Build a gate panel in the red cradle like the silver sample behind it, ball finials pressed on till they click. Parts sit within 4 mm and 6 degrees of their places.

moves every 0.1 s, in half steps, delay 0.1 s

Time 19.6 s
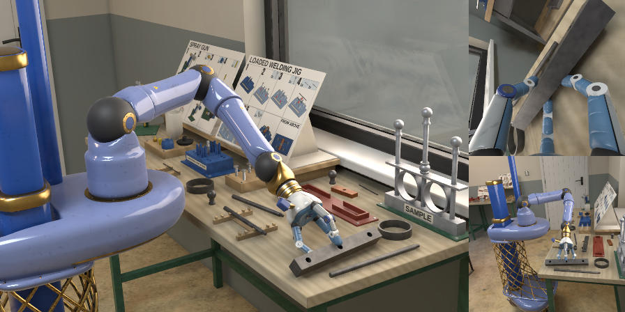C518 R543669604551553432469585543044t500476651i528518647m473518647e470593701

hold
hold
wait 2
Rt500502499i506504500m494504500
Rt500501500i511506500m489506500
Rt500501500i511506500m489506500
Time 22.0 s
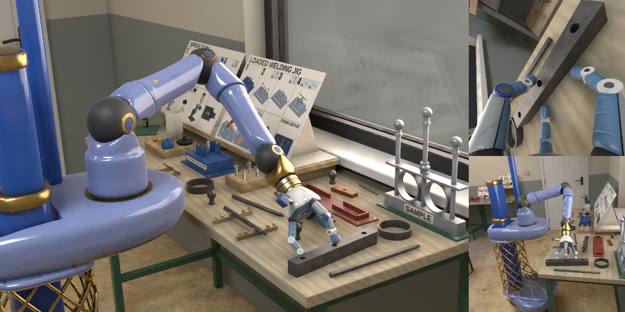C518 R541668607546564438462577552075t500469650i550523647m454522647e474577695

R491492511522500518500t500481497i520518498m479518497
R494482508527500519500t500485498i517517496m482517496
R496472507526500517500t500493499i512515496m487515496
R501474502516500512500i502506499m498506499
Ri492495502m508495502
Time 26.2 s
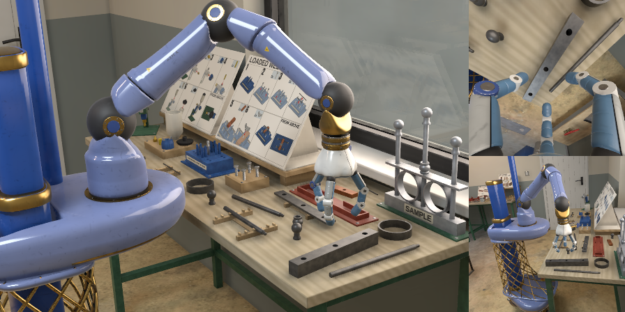C518 R546650601500600501560501420068t500458646i537521646m463521647e489548643

hold
hold
R502516501
R504534501
R504552501
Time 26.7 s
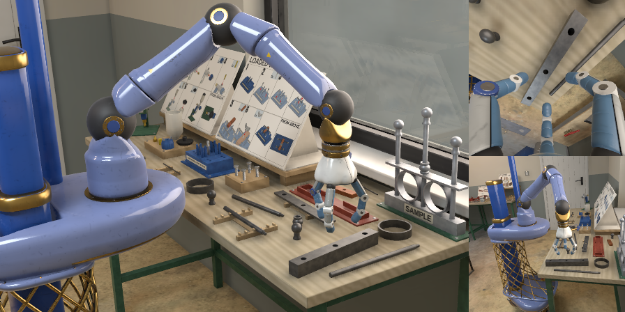C518 R546653601500600501560501420068t500458646i537521646m463521647e490550642

R504562501
R502562501
R500556500
R500540500
R500526500499500498500
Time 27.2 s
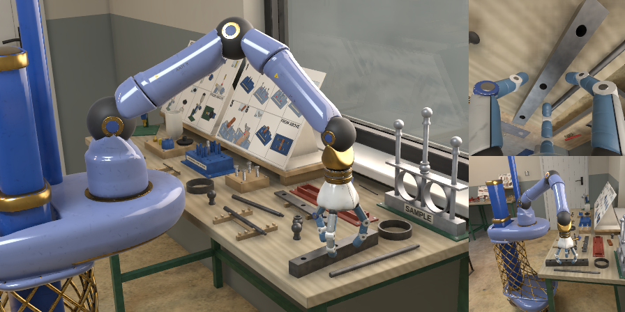C518 R547668602500600501560501420068t500458646i537521646m463521647e496558641

R500512500
R498504501
hold
hold
Rt500509501i491495501m509495500
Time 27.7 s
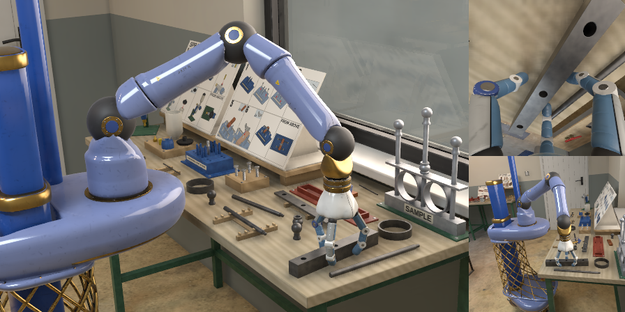C518 R547670602500600500560500420069t500458646i537521646m463521647e496558641

Rt500507504i494496503m508496502
Rt500510503i493496502m508496502
Rt500513501i492495501m508495501
Rt500517498i490494499m510494499
Rt500517497i489494499m511493498
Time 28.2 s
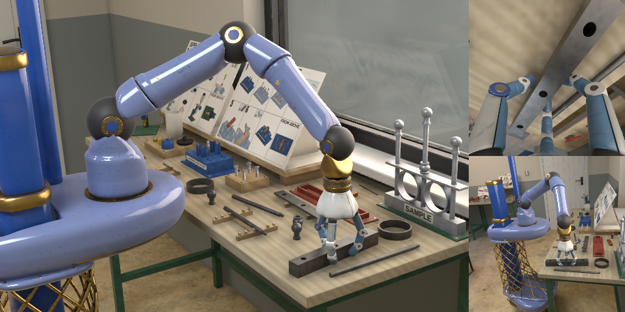C518 R547670601500600500560500420043t500473649i526516649m474515649e496558641

Rt500518495i489493497m512492497
Rt500519495i490491497m511491496
Rt500519494i493491497m508490496
Ri494490498m506490497
Ri495490498m505490498
Ri496491498m504490498
R501498498
R501484498
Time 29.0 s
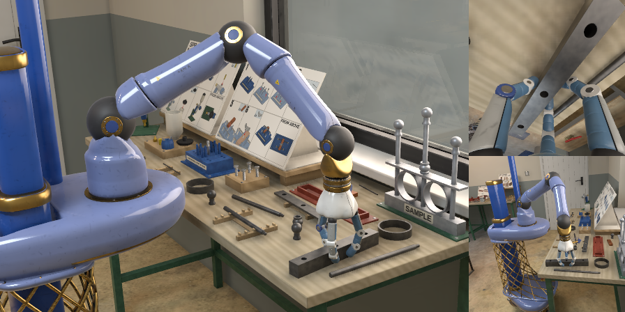C518 R547670602500600500560500420037t500476650i522517649m479516649e496558640

R500468500
R499454502
R499442502
R499436511498494501500
R496434522500488500500
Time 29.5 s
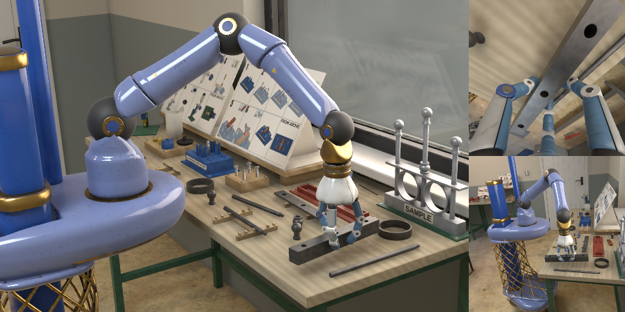C518 R547659602501600500561499421037t500476650i522517649m478517649e492552642

R491442540500480500500
R488456558501472502500e470470534
R485470584501460502500e466472541
R483480599501450502500
R479488604500446500500
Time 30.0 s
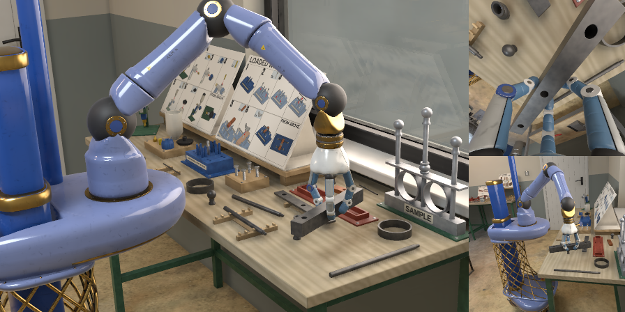C518 R543649620501600500582500443037t500476650i522517649m478517649e482543651

R479494604500446500500
R479500604501448502500
R481504604501448502500
R481506604501448502500
R481504606501446502500
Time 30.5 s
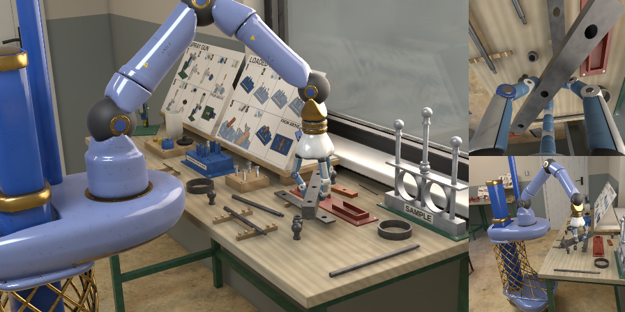C518 R538650648500600500599500489037t500476650i522517649m478517649e475538660

R480504608501446502500
R479504604502448499500
R480502600502450499500
R481500591501452502500e485506534
R486496573501462502500e488508529
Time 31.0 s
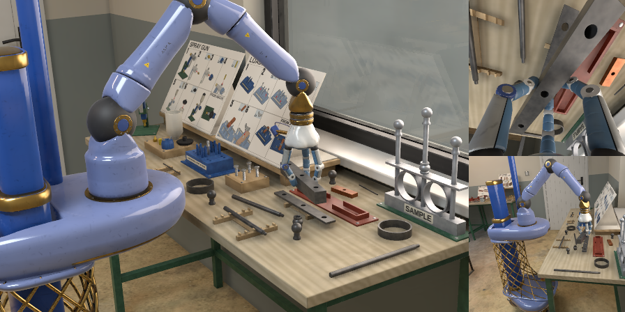C518 R533652675500600500593500536037t500476650i522517649m478517649e470539668

R489494555500472500500e491504517
R494492529502486499500
R497494509
hold
R499496498500500500500
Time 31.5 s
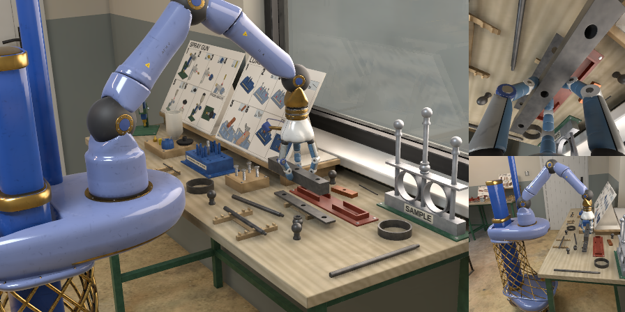C518 R531652683500600500588500548037t500476650i522517649m478517649e469539670

R504496499
R518496497502498493500
R538494495504498486500
R556488492507498481500
R568486490510498476500
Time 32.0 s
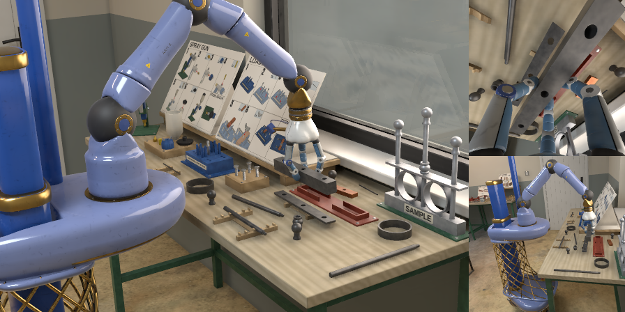C518 R539651682508600503587492549037t500476650i522517649m478517649e470540668

R566492491510498476500
R556504492508498479500
R542522494506498484500
R530536495503500489500
R514540498503500495500
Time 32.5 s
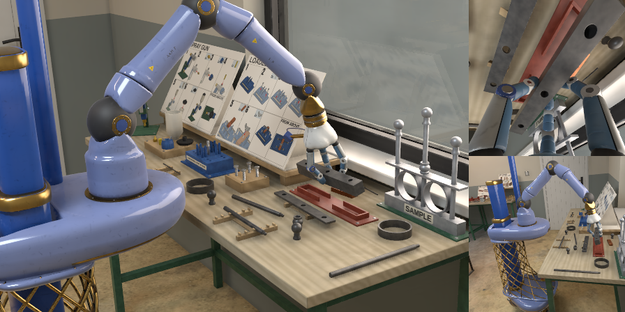C518 R553655680524597509583475549037t500476650i522517649m478517649e477543665

R504536499
R498526501
R499518498
R498512499
R498508501
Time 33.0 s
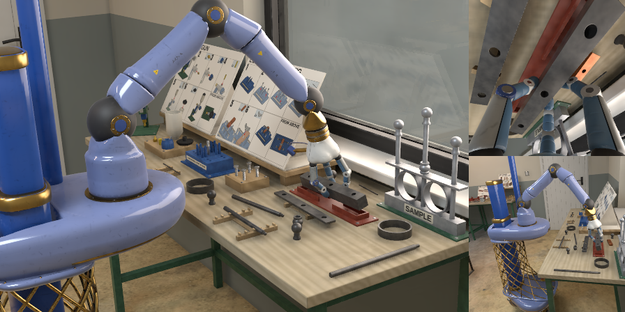C518 R554663680524596510583474549037t500476650i522517649m478517649e480547665

R497502505
R496500507
R495502504504500501500
R496504499507500504500
R494502495
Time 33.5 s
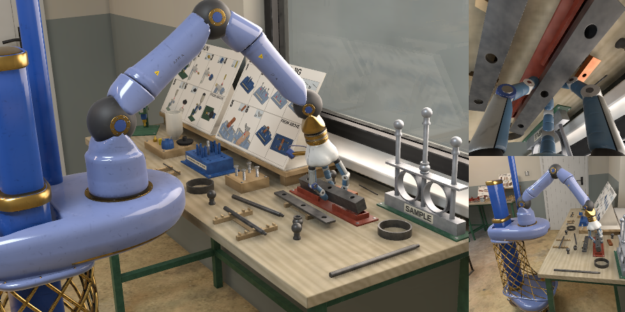C518 R553665681524596512584474548037t500476650i522517649m478517649e482548663

R494498493501500504500
R497498497493500512500
R504502501485500525500
R507506504481500533500
R509508503482500530500
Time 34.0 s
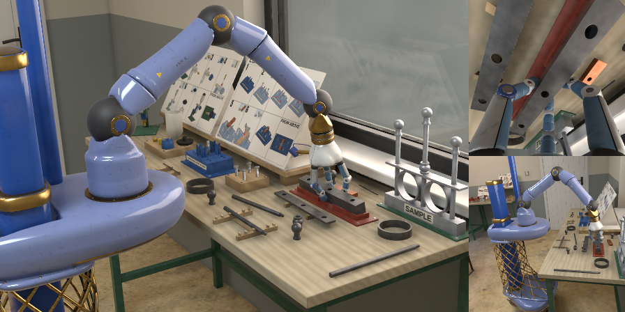C518 R553667681507600504586491550037t500477650i522518649m478517649e485555668

R506506500489500518500
R502506501495500506500
R500506500
hold
R500502500
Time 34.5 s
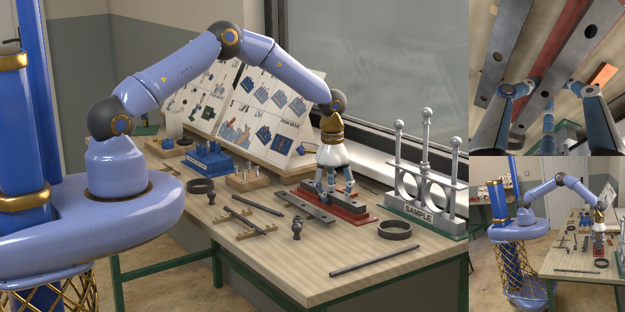C518 R554669681499600499587501550036t500477650i521518649m479517649e488561670

Ri498490498
hold
Ri499491499
R499502498t500513495i498495499m504494498
Rt500504499i500498500m501497500
R500498500t500499500i501500500m499500500
R500494500t500498500m498500500
R500488500t500498500i502500500m498500500
R500472500t500498500i503501500m497501500
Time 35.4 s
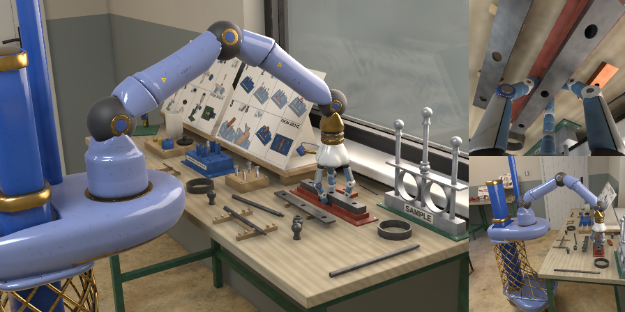C518 R554668681499600499587501550039t500474650i522519649m478519649e487561670

R500456500t500495499i505501499m495501499
R500444500t500492497i509501498m492501498
R500442500t500489497i512502498m490502498e482474501
R500462500t500488498i514504499m488504499
Rt500488499i513505500m488504499
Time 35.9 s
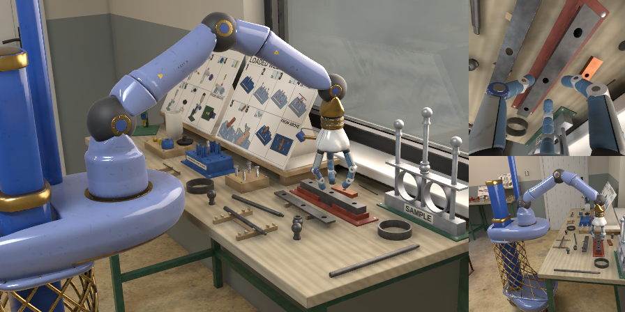C518 R554656681500600499587500550057t500465648i532520647m469520647e484555670

Rt500492499i507503500m493502499
Ri502500499m497500499
Ri499499500
Rt500494501i503502501m496503501
Rt500483503i514508503m485509503
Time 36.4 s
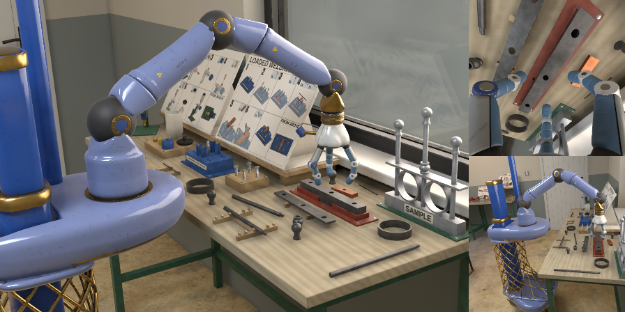C518 R554655681499600499587501550077t500454647i541524647m460523647e484555670

Rt500470502i522513502m478513502
Rt500470499i526515499m473515499
Rt500483498i519511497m481511497
Rt500490497
Rt500495498
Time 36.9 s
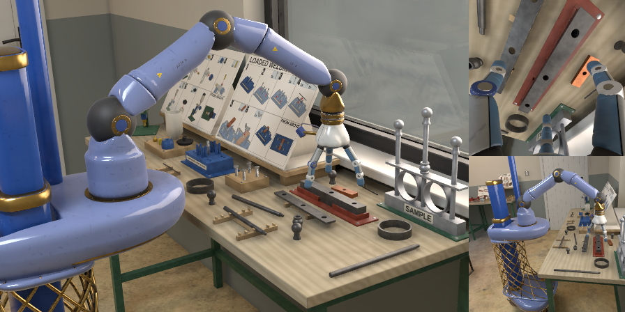C518 R554656681499600499587501550142t500420648i570540647m430540647e484555670

hold
R501498496500502500500t500506500i498499500m502499500
R506494477500512500500t500514500i493496500m507496500
R511490453500526500500i490494500m510494500
R520482425500540500500t500510500i491494500m510494500
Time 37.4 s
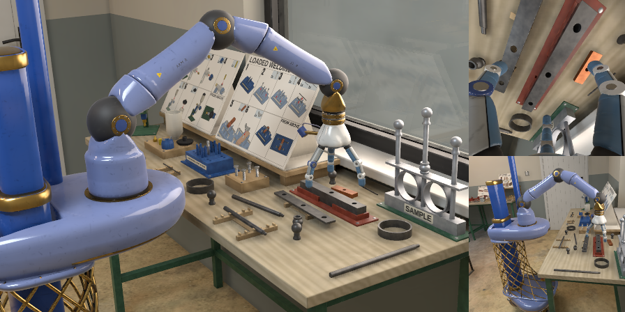C518 R555654676499600499591501542130t500429647i564537647m436537647e484554668

R526472405499552498500t500506500i491495500m510494500
R530464389499562498500t500505500i491495500m510494500
R531460380499566498500t500504500i491495500m510494500
R532460378500568500500t500505500i491495500m510495500
R532460378500568500500t500507500i491495500m510495500
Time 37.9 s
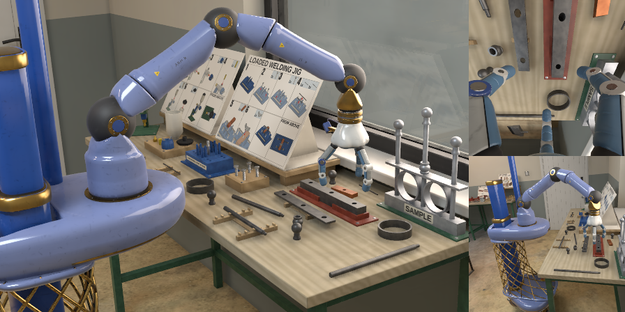C518 R563645647500600500599500487103t500437647i551529647m451528647e489553656

R532462378499568498500t500508500i491494500m510494500
R532464378499568498500t500508500i491494500m510494498
R532470376499568498500t500508500i490494496m510494493
R532478378499566498500t500508500i490494492m510494489
R529492393499558498500t500508500i490494489m511494488
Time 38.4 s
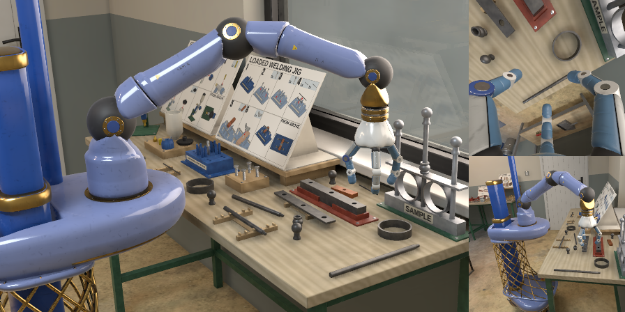C518 R572637614500600500572500431071t500450647i536520644m467519641e496559640

R523504416500546500500t500510495i490494489m510494492
R516526441500534500500t500512491i490495493m509495496
R511546459499522498500t500512488i491495496m507496498
R506560477499512498500t500512490i493496498m505497499e513536496
R502560491t500509494i496497499e510530505
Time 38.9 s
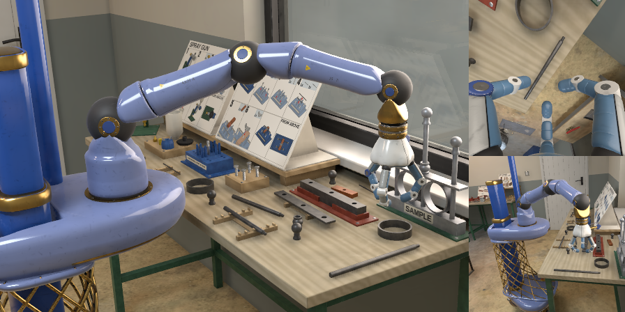C518 R575645599500600500550500413039t500467635i522513633m479512632e502570630

R502540499t500507498i498499500
Rt500505499
Rt500505499
Rt500497501i495497498m505497498
Rt500502500i499500500m500500501
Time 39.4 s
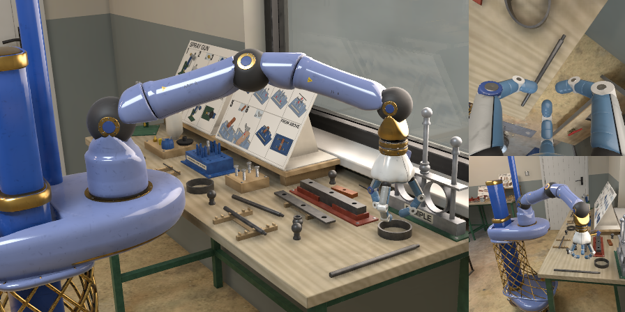C518 R576650599500600500550500413030t500475632i520511632m481511632e502573630

hold
R493508498i502501501
R485522492
R475544487
R465566481m499500500
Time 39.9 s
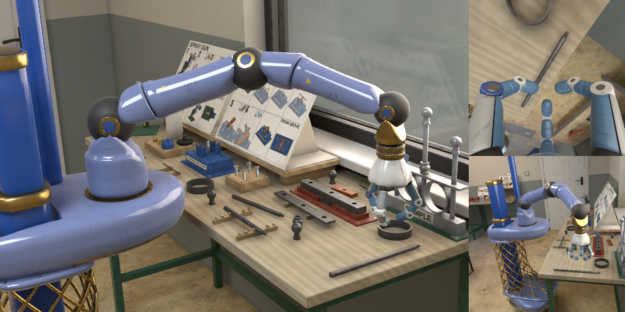C518 R573655598500600500550500413029t500477632i519511633m481511633e502572631

R468578482
R477582486
R485572492
R493550498
R498528501
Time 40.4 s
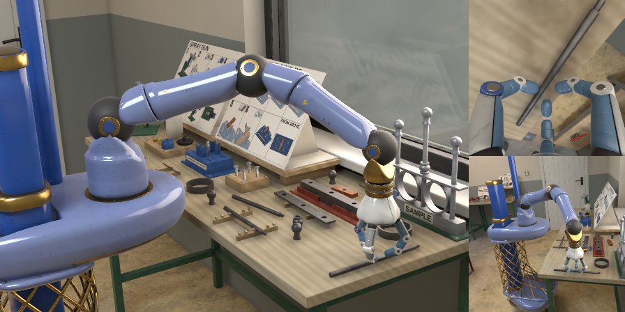C518 R567674595500600500549500413030t500477632i520511633m480511633e504577631

R502510499
R500502500
hold
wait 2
R500500500t500503500i498499500m503499499
Rt500505500i496498500m505498499
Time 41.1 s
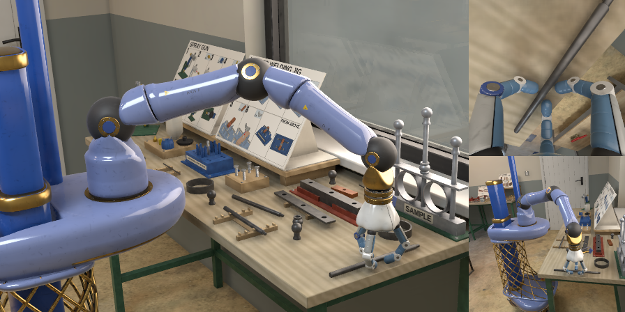C518 R568675595500600500549500413029t500478632i519511633m480511633e504578631

hold
Rt500504500i496497500m504498500
Rt500503500i496497500m504498500
Rt500499500i496497500m504498500
Ri495498500m504497500
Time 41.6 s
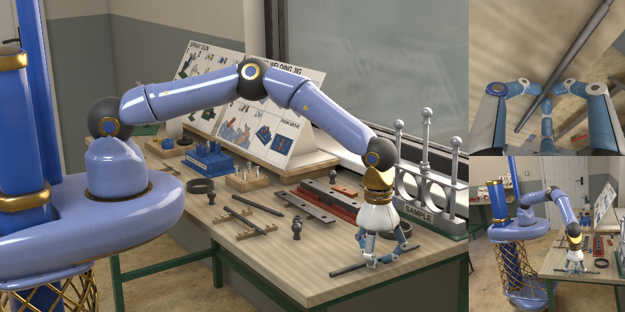C518 R568675595500600500549500413017t500483633i514508633m487508632e504578631

Ri495497500m504497500
Ri495497499m504497500
Ri495497499m504497500
Ri495497499m504497500
Rm504497500
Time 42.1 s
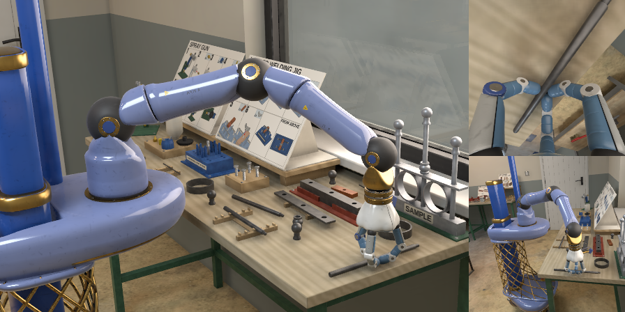C518 R568675595500600500549500413010t500480633i508505633m492505633e504578631

Ri496497500m505497500
Rt500507497i494496495m506496495
Rt500512494i488493489m512493489
Rt500515490i484490483m516490482
Rt500514491i485491485m515491484
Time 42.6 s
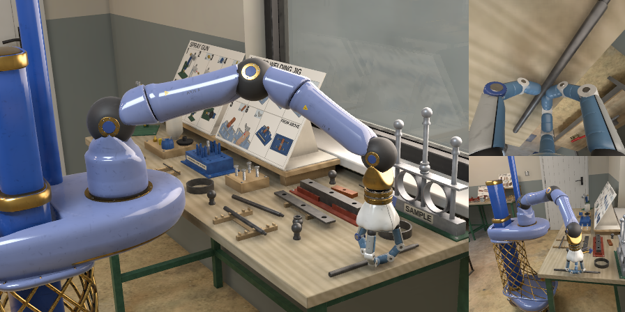C518 R568676595500600500549500413005t500482632i505504632m494504632e504578631

Rt500515491i484490485m516490484e498492488
Rm516490485e494482473
R500498500e492478465
Re491480463
R500494500e492482467
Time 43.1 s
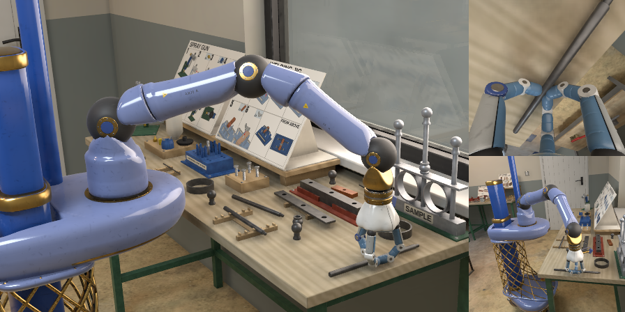C518 R567676595500600500549500413005t500483632i505505632m494504632e503574624

R500480500e492480481
R500464500
R501452502
R499446504501500498500
R498434515500500494500
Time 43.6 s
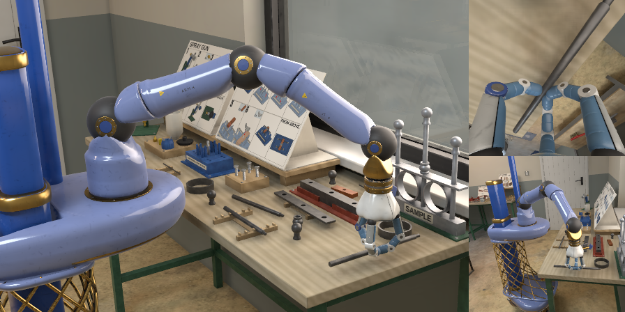C518 R568666595501600500549499413005t500483632i505505632m494504632e500567623

R495426533500500487500
R490426557500500479500
R485430577502502472500
R481436591502504466500
R481444597501504462500
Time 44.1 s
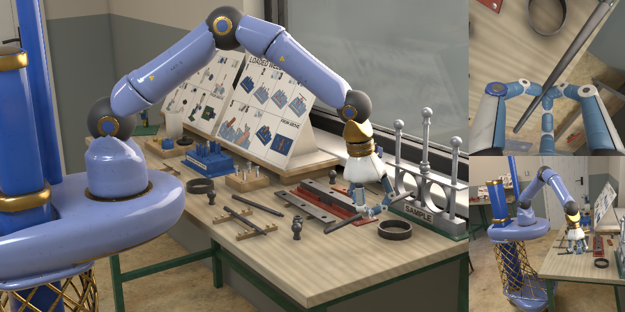C518 R565648611523597500547489412004t500483632i505505632m494504632e486544632

R480446602503506462500
R482448601508506462500
R483452603511506461500
R483456603515506460500
R481460597518504461500
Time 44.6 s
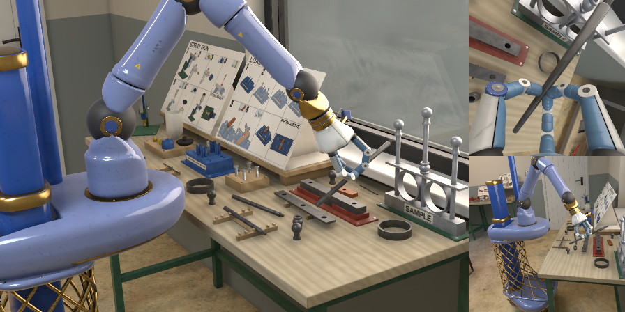C518 R562635639556582504536481409004t500483632i505505632m494504632e468527636

R482462595520502463500e474486426
R485460598525500459500e492500429
R488460608531496455500
R489462610535492456500
R490468607537490456500
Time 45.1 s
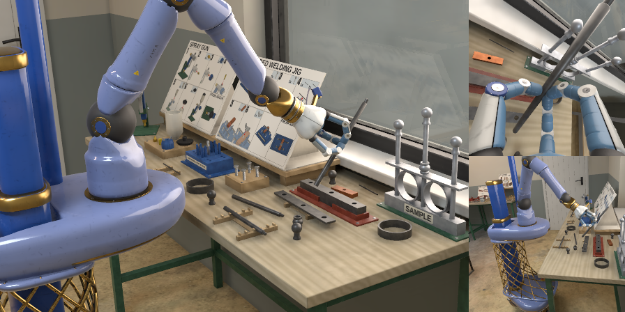C518 R558625666582554520530489405004t500483632i505505632m494504632e467528622

R496482593532490461500
R501498575526490469500
R511520557518492478500
R519536542512496484500
R523546527505498490500
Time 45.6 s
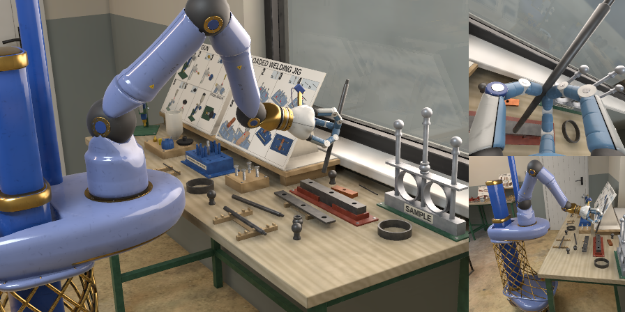C518 R560626685591526533535500406004t500483632i505505632m494504632e484543620

R521546515
R512530507
hold
hold
hold
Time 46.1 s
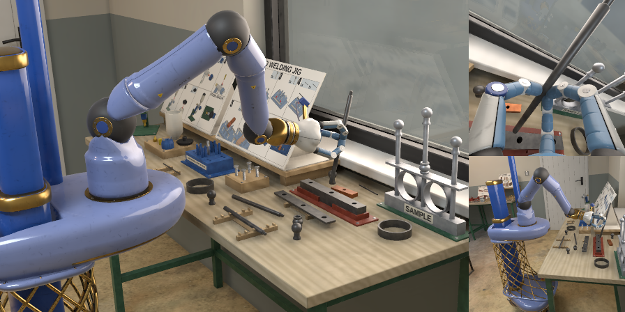C518 R563632687591524534535500406004t500483632i505505632m494504632e490550621

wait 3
R500496500
hold
R500498500
hold
hold
R502500499
R503504497497500505500
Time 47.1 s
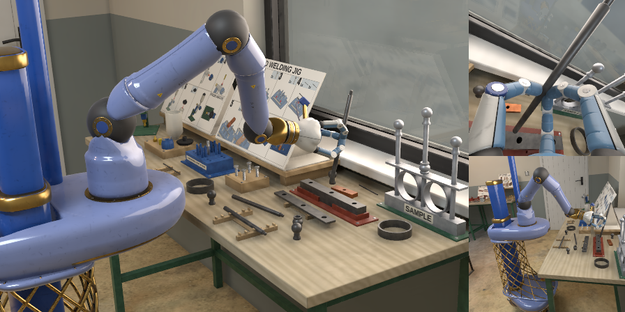C518 R563632687591524534535500406004t500483632i505505632m494504632e490550621

R505506496496500507500
R502504493
R500506492
R497506490
R497506490
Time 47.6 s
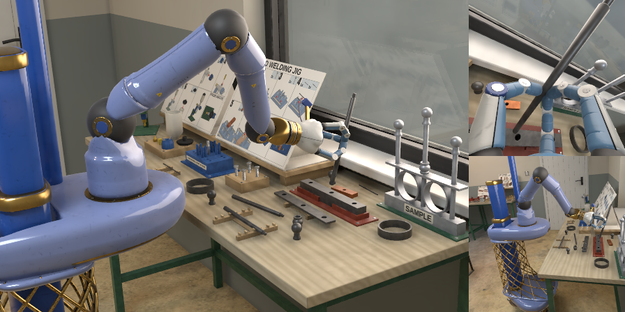C518 R563634685590528534535499406004t500483632i505505632m494504632e490550620

R499504490
R499504490
R500504492
R498504492
R498504492
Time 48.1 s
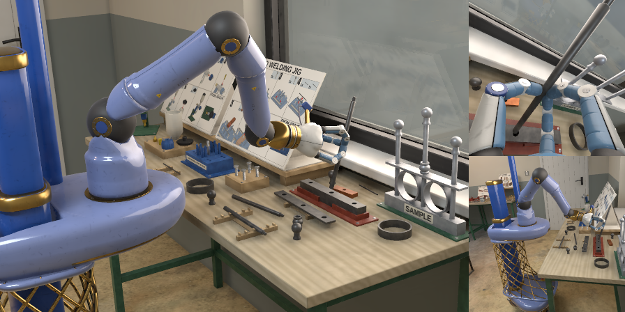C518 R563635683590528534535499406004t500483632i505505632m494504632e490550619

R498506492
R500508494
R499508498
R500508500
R500506500
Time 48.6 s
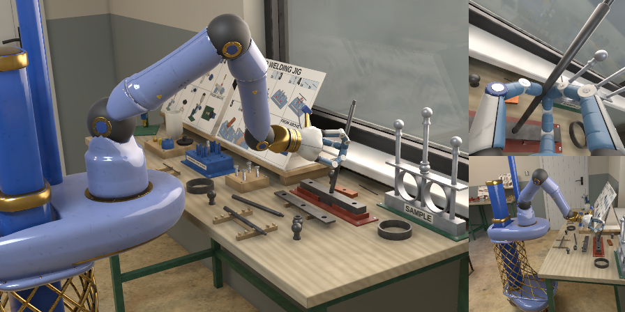C518 R563638682590528533535499406004t500483632i505505632m494504632e491552618

R500506500
R498506501
R498506501
R500498500
hold
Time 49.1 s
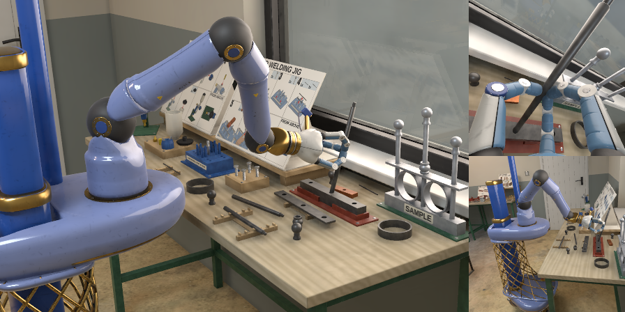C518 R563639682590528533535499406004t500483632i505505632m494504632e492553618

hold
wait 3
R502500501
R504500501501500498500
R496498499503500491500
R486496494506500484500
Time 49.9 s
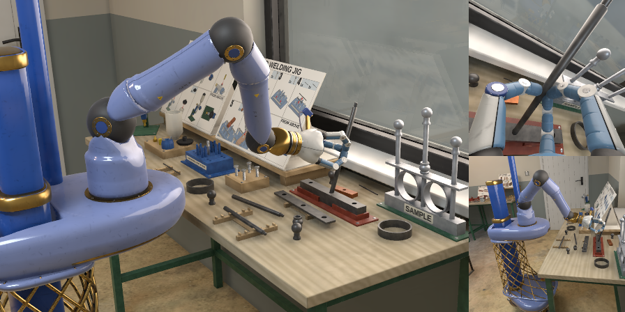C518 R563638682591525534535499406004t500483632i505505632m494504632e493554618

R479498492509500481500
R476502490508500479500
R474502491510500476500
R474504491508500477500
R484510494506500486500
